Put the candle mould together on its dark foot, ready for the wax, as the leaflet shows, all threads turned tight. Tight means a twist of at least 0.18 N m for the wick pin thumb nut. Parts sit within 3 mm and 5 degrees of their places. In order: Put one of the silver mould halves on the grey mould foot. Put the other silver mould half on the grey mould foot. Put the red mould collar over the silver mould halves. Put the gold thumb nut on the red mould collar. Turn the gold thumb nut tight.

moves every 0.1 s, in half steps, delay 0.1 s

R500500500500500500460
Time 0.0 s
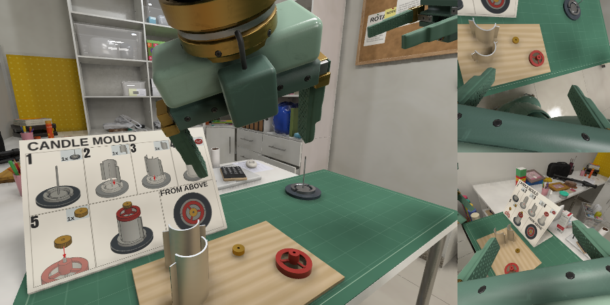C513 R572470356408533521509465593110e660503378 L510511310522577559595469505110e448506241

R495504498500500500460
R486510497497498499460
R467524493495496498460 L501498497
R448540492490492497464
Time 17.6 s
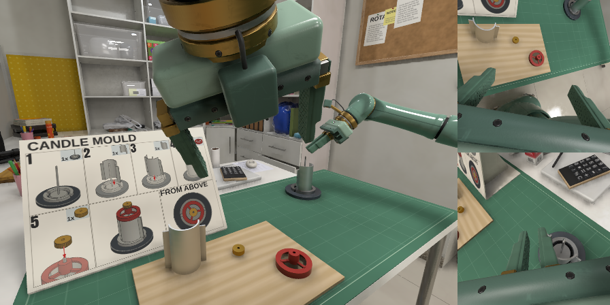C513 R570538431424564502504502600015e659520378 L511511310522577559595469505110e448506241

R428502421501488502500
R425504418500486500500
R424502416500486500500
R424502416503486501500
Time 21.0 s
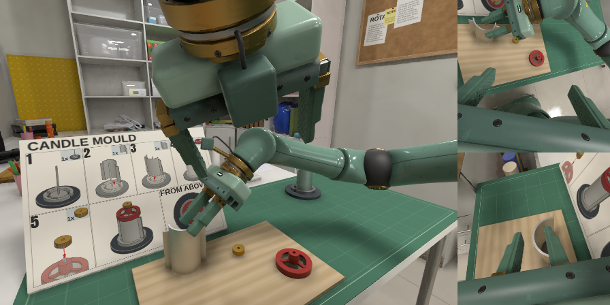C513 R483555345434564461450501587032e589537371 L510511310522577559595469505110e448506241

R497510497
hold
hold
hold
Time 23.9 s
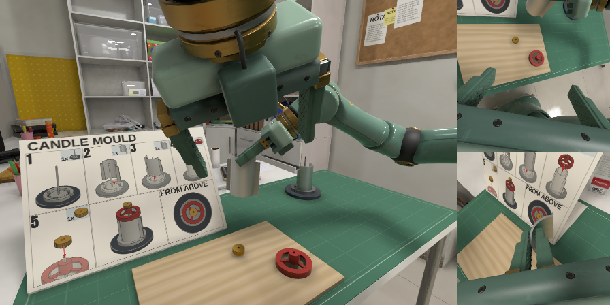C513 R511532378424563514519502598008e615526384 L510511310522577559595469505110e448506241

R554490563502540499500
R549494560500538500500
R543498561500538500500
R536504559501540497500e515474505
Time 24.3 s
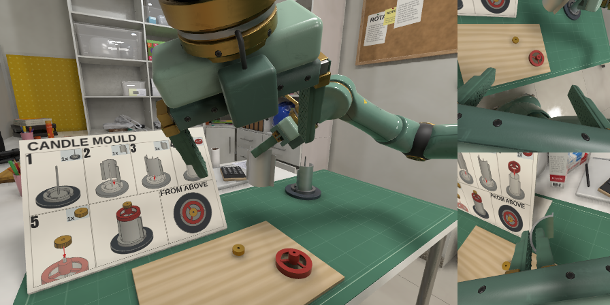C513 R520530389430564532542502591008e623523385 L510511310522577559595469505110e448506241

R533508556501540497500e514462508
R533510556500540500500e513458506
R533512556500540500500e511452506
R533510556500540500500e507438506
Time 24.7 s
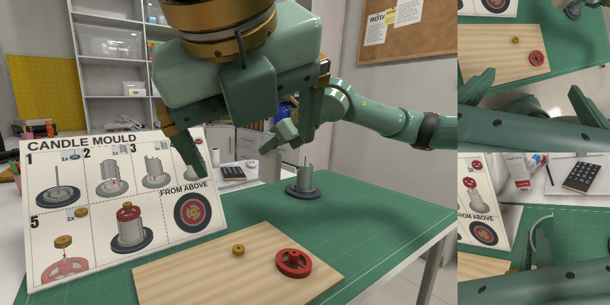C513 R528532402444564552569502572008e627517386 L510511310522577559595469505110e448506241

R532510554502538499500e501432504
R534508555502540499500e496436501
R536508555500540500500e491444499
R536510553500540500500e487456499
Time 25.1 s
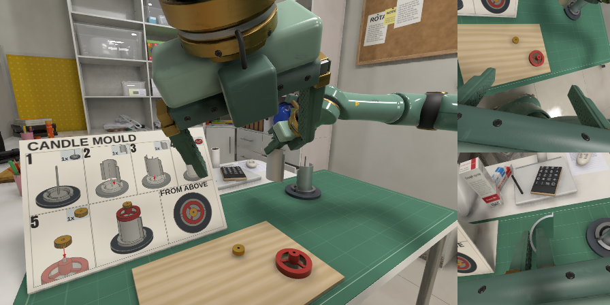C513 R535535414461564566587501550008e628504387 L511511310522577559595469505110e448505241

R534508553500540500500e480462497
R533508552499540498500e473472498
R533508552500538500500e475474497
R535510551502538499500e473474496
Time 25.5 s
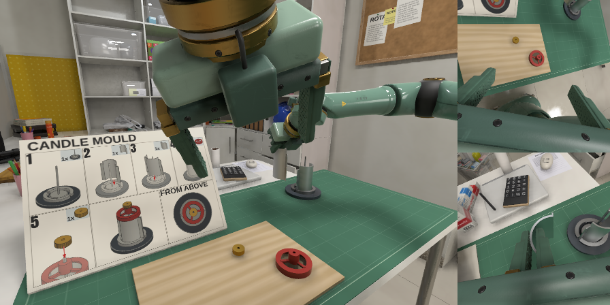C513 R541537424479565573596501527008e624496387 L510511310522577559595469505110e448505241

R535508551502540499500e470472495
R533508547500540500500e465468492
R533508547500538500500e462470491
R534506549502538499500e460474490
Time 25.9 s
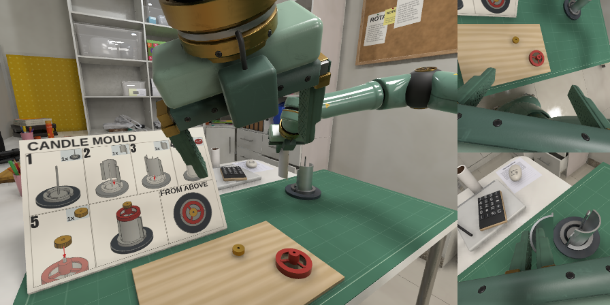C513 R548540434500565576600501499008e618491386 L510511310522577559595469505110e448506241

R536508548502540499500e456488491
R533508547500540500500
R531506546500538500500
R532508543500538500500
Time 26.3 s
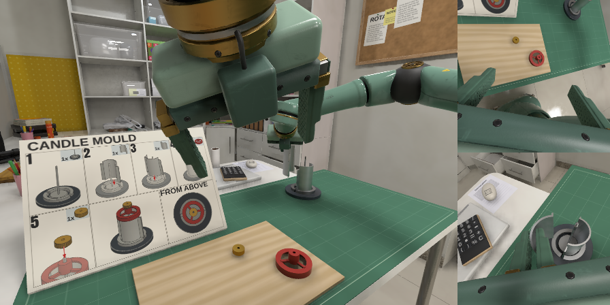C513 R555542446524565572594501467008e609488384 L510511310522577559595469505110e448505241

R532508543503538501500
R532512539503536501500
R531514531502534499500
R529518514500526500500
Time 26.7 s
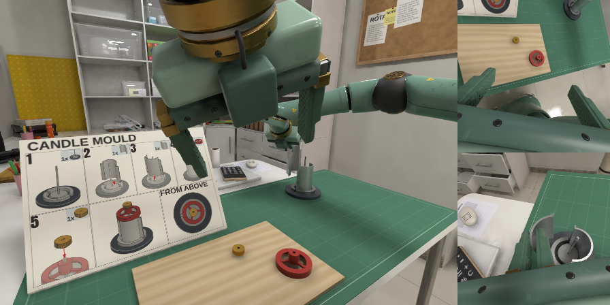C513 R562545455543565563582501443008e600493383 L510511310522577559595469505110e448505241

R526520501500518500500
R522518491
R515512488500504500500
R507506491
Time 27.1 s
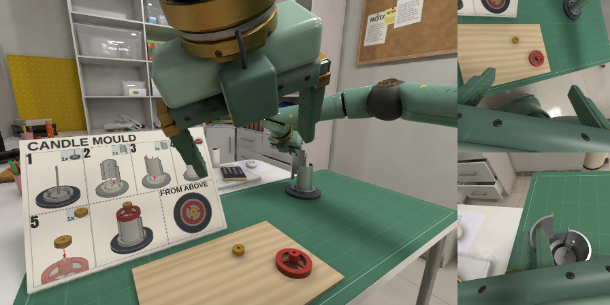C513 R567549455550565557575501434008e597497382 L510511310522577559595469505110e448506241

hold
hold
R502498499
hold
R503500497
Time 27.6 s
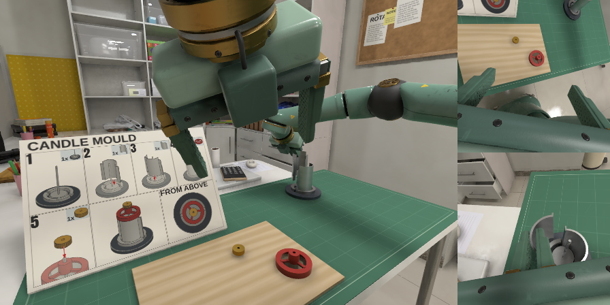C513 R568550454550565557575501434008e598497382 L510511310522577559595469505110e448506241

R503504492
R506510487498500501500
R506516483
R508520482499502503500
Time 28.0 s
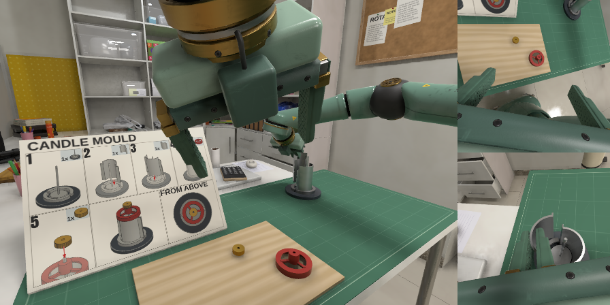C513 R569551453550566557575500434008e599497383 L510511310522577559595469505110e448506241

R509520484499502503500
R506514489
R504508494
R501504497
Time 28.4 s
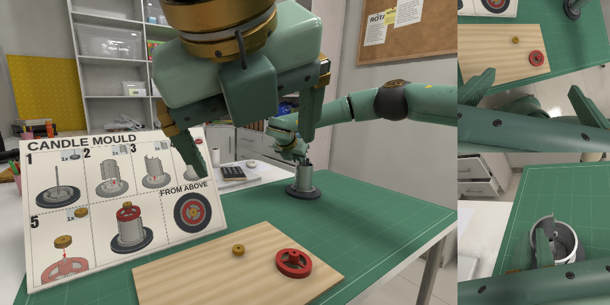C513 R570555450549567556574501433008e602498384 L510511310522577559595469505110e448506241

hold
hold
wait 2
R503500497
R503504497
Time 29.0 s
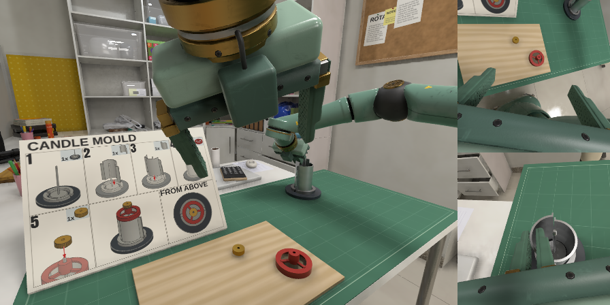C513 R570556450550567556574501433008e602498384 L510511310522577559595469505110e448506241

R502506499
R500508500
R499508498
R501510497
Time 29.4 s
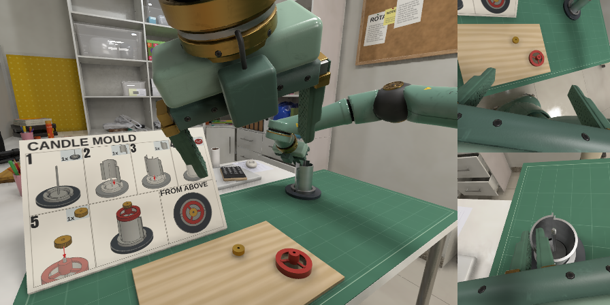C513 R570557449550567556574501433008e602499384 L510511310522577559595469505110e448506241

R502510499
R502506499
hold
hold
R500502500499500498500
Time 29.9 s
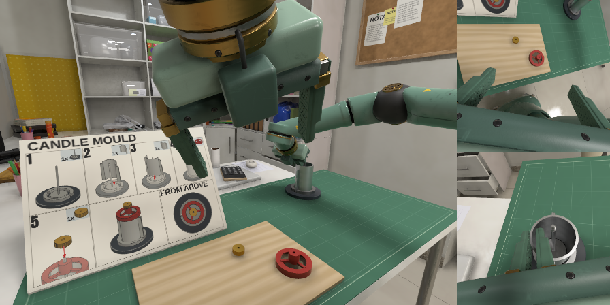C513 R570559449549567556574501433008e602500384 L510511310522577559595469505110e448506241

hold
hold
hold
R500498500
hold
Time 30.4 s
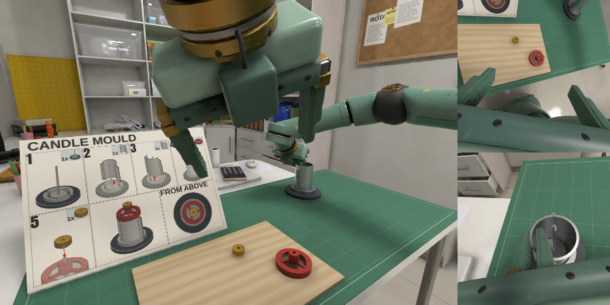C513 R570559449550567555574500433008e601500384 L510511310522577559595469505110e448506241

hold
hold
R502500499500500500510
R502500499500500500507
hold
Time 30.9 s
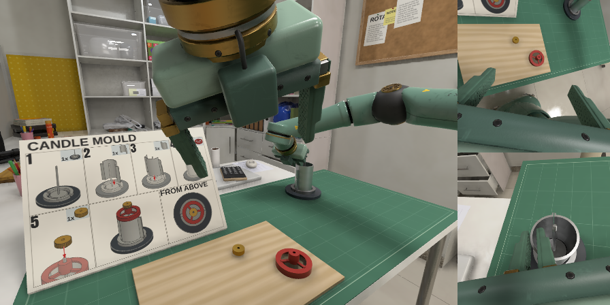C513 R570559450550567555574500433018e601500384 L510511310522577559595469505110e448506241

hold
R499494498
R499488496
R497478493
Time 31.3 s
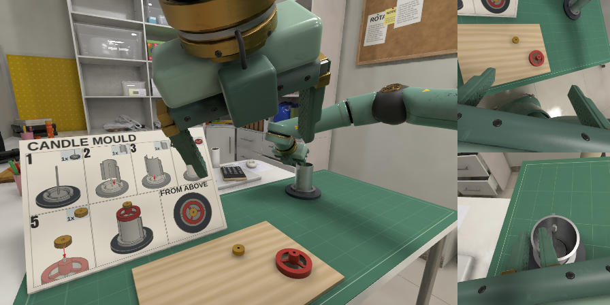C513 R570559449550567555574500433015e601500384 L510511310522577559595469505110e448506241

R496460489
R491444488
R489434487
R482434488500496500500
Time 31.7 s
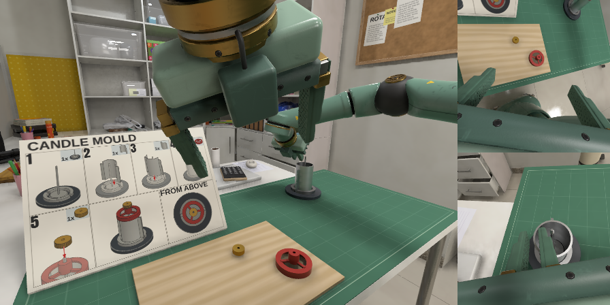C513 R568550448550567556574500433015e602495383 L510511310522577559595469505110e448506241

R477444490500488500500
R471460496500480500500
R467476502500470500500
R460486507500464500500
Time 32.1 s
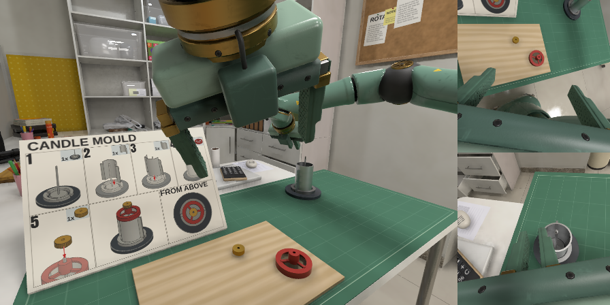C513 R563540446543567561581500442015e602488382 L510511310522577559595469505110e448506241

R459494510498462501500
R456496508498460501500
R456496508499460498500
R458496508500460500500
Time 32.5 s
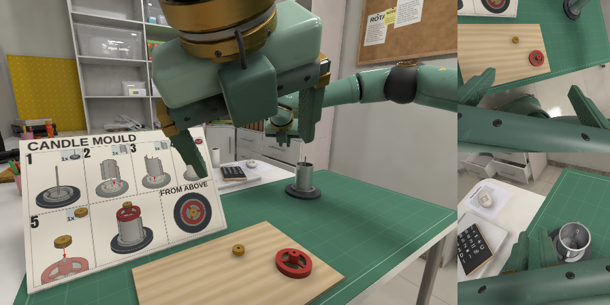C513 R554538448525567570594500466015e605487383 L510511310522577559595469505110e448506241

R455496507500458500500
R455496507498458501500
R455496507498460501500
R457496506500460500500
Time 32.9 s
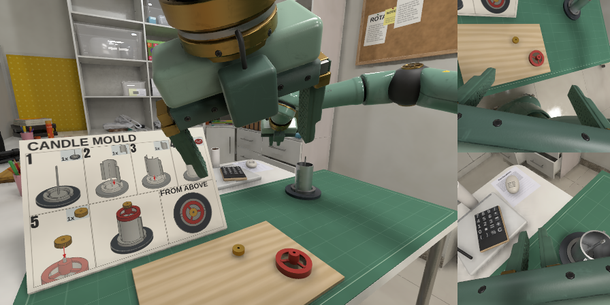C513 R545537450504567574600500495015e609489384 L510511310522577559595469505110e448506241

R457496504500460500500
R457494504500460500500
R457494504500458500500
R458496503498458501500
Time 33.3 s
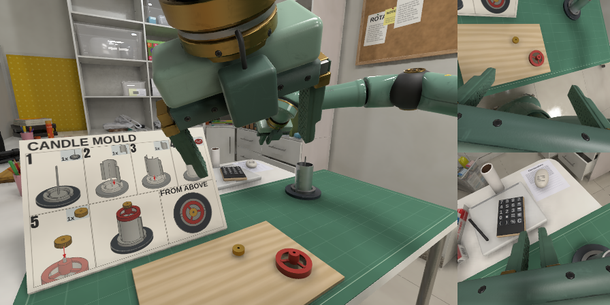C513 R536536451485567573598500520015e611491385 L510511310522577559595469505110e448506241

R458496503498460501500
R457494504500460500500
R456496502500460500500
R457494500500460500500
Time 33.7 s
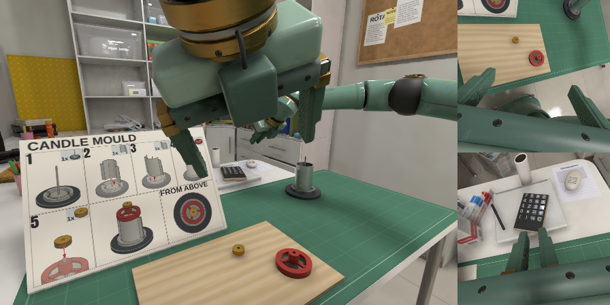C513 R526535452463567564586500551015e611494386 L510511310522577559595469505110e448506241

R461496498500458500500
R468498489500458500500
R480506471498460501500
R497512448498460501500
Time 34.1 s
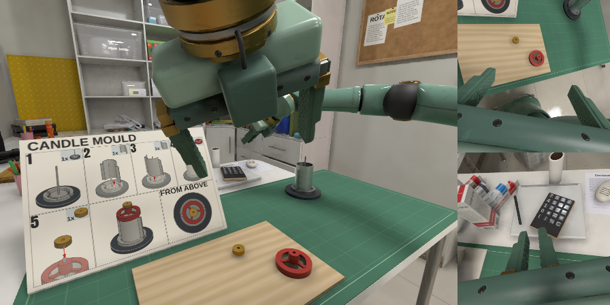C513 R518535451446568550568500574015e609498386 L510511310522577559595469505110e448506241

R515522423497460499500
R528528406499460498500
R535532396498460501500
R539534390498458501500
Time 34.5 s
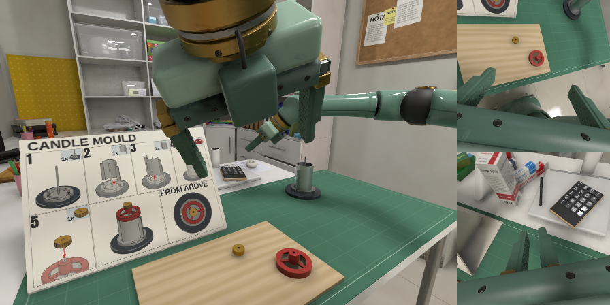C513 R522539435434568533545499589015e621501387 L510511310522577559595469505110e448506241

R542534387497458499500
R542532387497458499500
R540532388497458499500e560512489
R542534387497458499500e553510488
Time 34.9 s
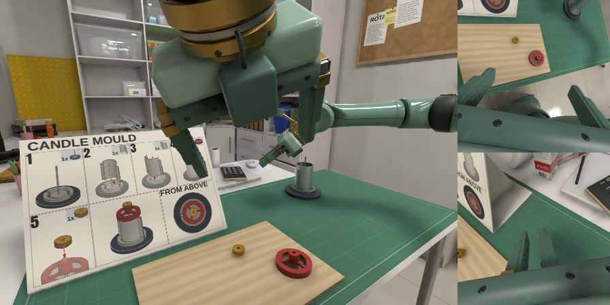C513 R530546413427567513517499599015e637505386 L510511310522577559595469505110e448506241

R544532386497460499500
R545532388497460497500
R545532388497458497500
R545532388497458499500
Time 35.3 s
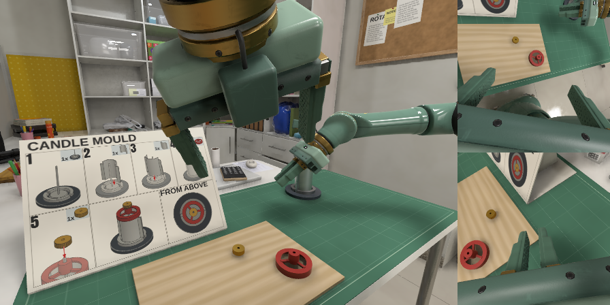C513 R538552390427568492488499599015e648508383 L511511310522577559595469505110e448506240

R546532388497458499500
R543532389497460499500
R535536396497462499500
R524538407497468499500e498510501
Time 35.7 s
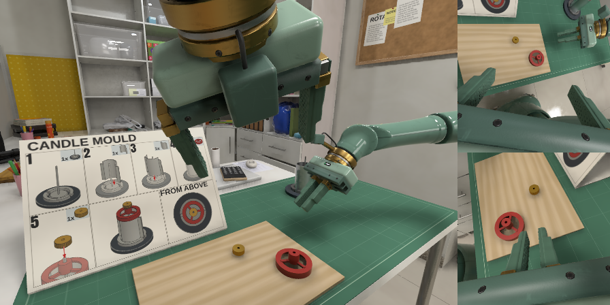C513 R546559368432568472461499592015e654511381 L511511310522577559595469505110e448506240

R508538426499476498500
R495532448499486498500
R488526468
R489518483
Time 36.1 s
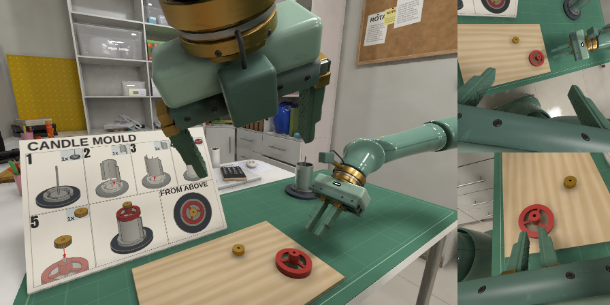C513 R547565355437568462448499585015e652514382 L510511310522577559595469505110e448506241

hold
hold
hold
hold
R497500499500500500540
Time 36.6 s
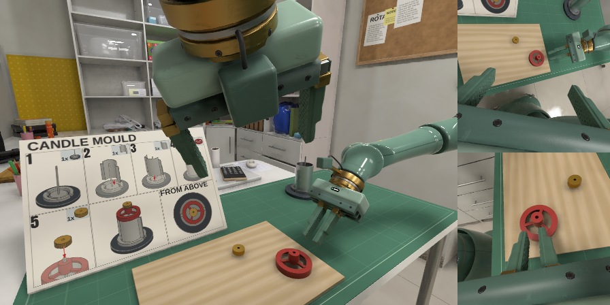C513 R546568353438568462448500585015e650515382 L511511310522577559595469505110e448506241

R494502500500498500540
R487506501500498500540
R482510498500500500540
R478516493500500500530
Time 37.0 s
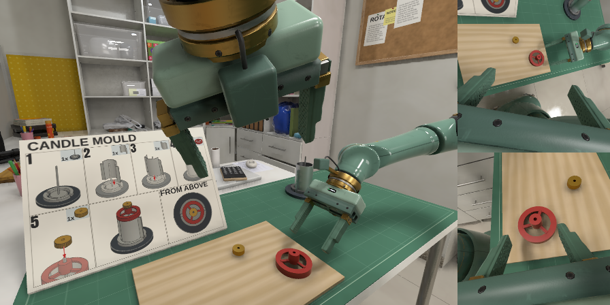C513 R544569353438568461447500585085e648515383 L510511310522577559595469505110e448506241

R477520490
R475526486
R477528485
R480526486
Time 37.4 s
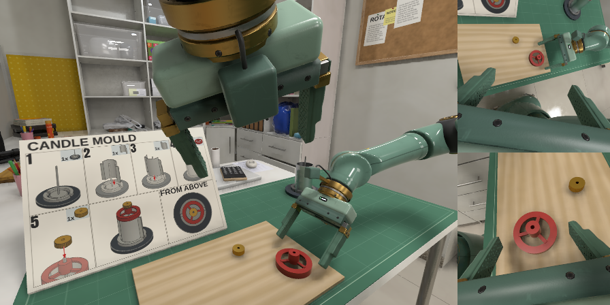C513 R539574351438568461447500585100e642518384 L510511310522577559595469505110e448506241

R482522488
R487514490
R493508494
R497504497
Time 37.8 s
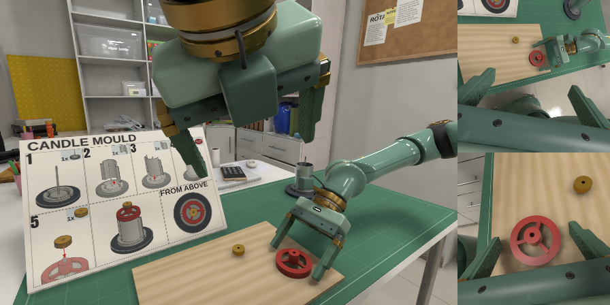C513 R535578349438568461447501585100e637521385 L510511310522577559595469505110e448506241

hold
hold
hold
R502498499500500500460
R502498499500500500460
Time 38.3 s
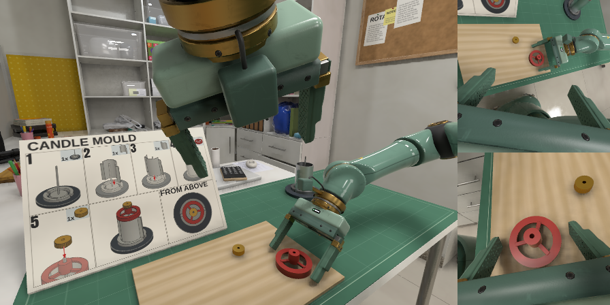C513 R535578349438568461447500585100e637521385 L510511310522577559595469505110e448506241

R500498500500500500460
R500498500500500500490
R500498500501500502490
R502500499501500502490
hold
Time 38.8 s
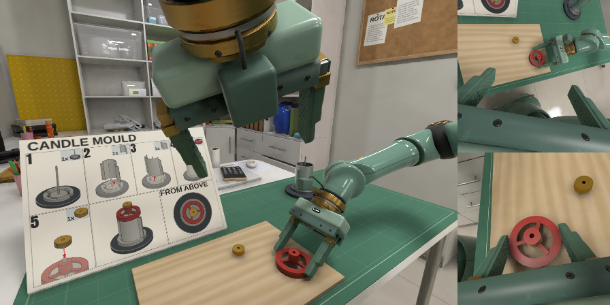C513 R535578349438568461447500585073e637521385 L510511310522577559595469505110e448506241

hold
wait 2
R500490500
R500482500
R502468506500504500500
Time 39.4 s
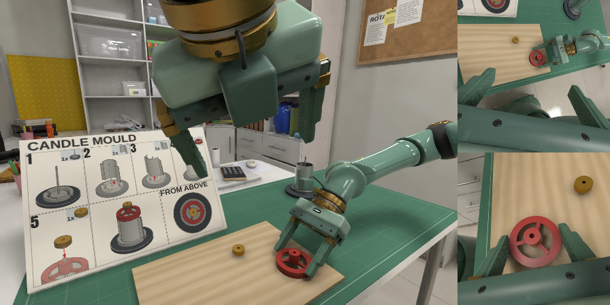C513 R535578349438568461447500585073e637521384 L510511310522577559595469505110e448506241

R505458513500508500500
R512452530500516500500
R517456543500524500500
R522462558500532500500
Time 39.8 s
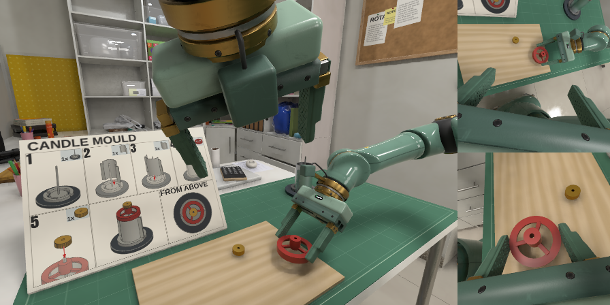C513 R536571351436568464451500587073e641518384 L510511310522577559595469505110e448506241

R525468565500536500500e550476489
R528470571500538500500e546478486
R528472571500538500500e545482484
R528472571500538500500
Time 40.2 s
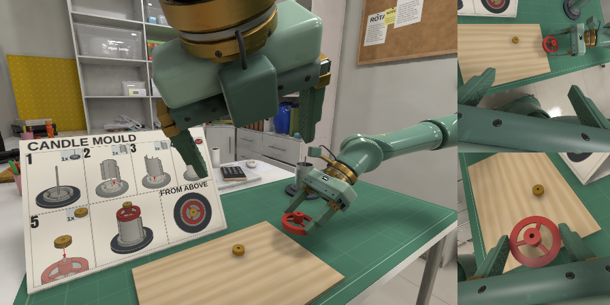C513 R541563365429568482475500597073e651513382 L510511310522577559595469505110e448506241

R528472573500538500500
R530472572500540500500
R530472572500540500500
R530470572502538499500
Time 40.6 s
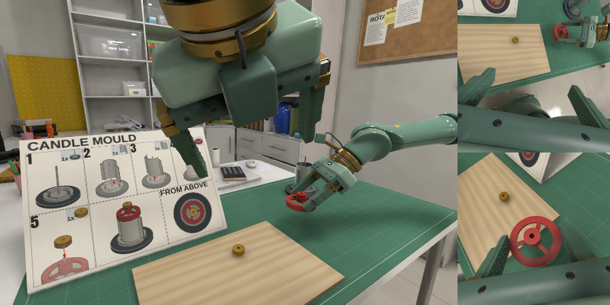C513 R548558380427568502503501600073e659510379 L510511310522577559595469505110e448506241

R531470574502538499500
R532470578502538499500
R533470584502540499500
R532468588502540499500
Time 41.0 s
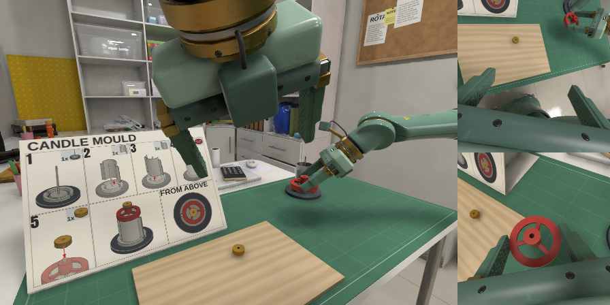C513 R554552396430568522530500595073e664509376 L510511310522577559595469505110e448506241

R532468593500540500500
R532466595500538500500e497484503
R532464595502538499500
R533464597502540499500
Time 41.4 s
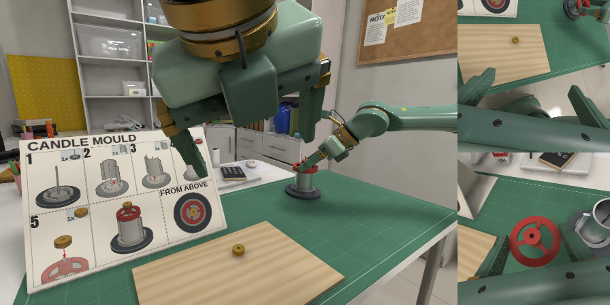C513 R560546412438569538553501585073e664507376 L510511310522577559595469505110e448506241

R534466594502540499500
R533474586502536499500
R530480578502534499500
R522496562502526499500
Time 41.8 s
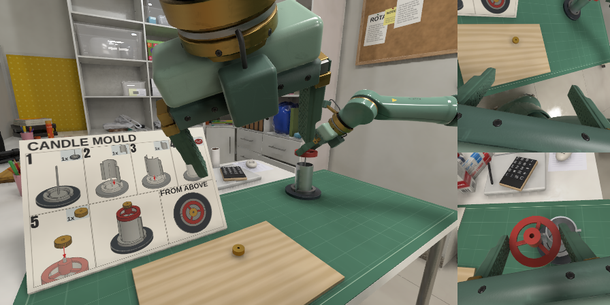C513 R568539434453569555576501565073e661505378 L510511310522577559595469505110e448506241

R515510544501518497500
R509520522501510497500
R503518507
R502512499
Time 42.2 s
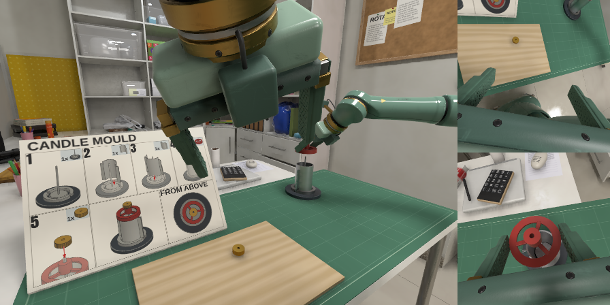C513 R572540444462569561585500553073e658505380 L510511310522577559595469505110e448506241

hold
hold
hold
R501500502501500502500
R501502504499502503500
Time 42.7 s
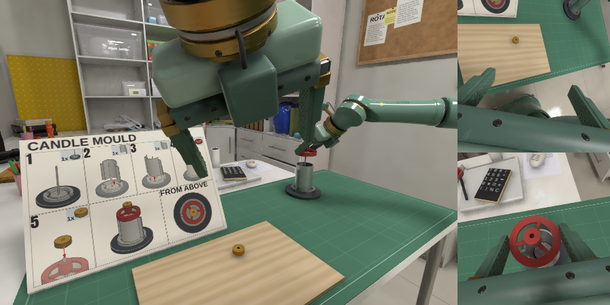C513 R572542444462569562585499553073e658506380 L510511310522577559595469505110e448506241

R503510503499502503500
R503516501
R503522501501502502500
R501524502
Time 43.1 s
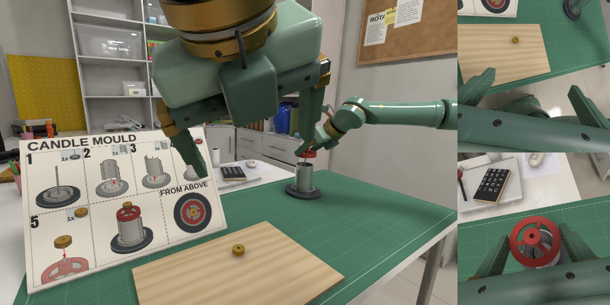C513 R572544445462569562585501552073e658507380 L510511310522577559595469505110e448506241

R500524500
R499520498
R500514496
R499508498e498496501
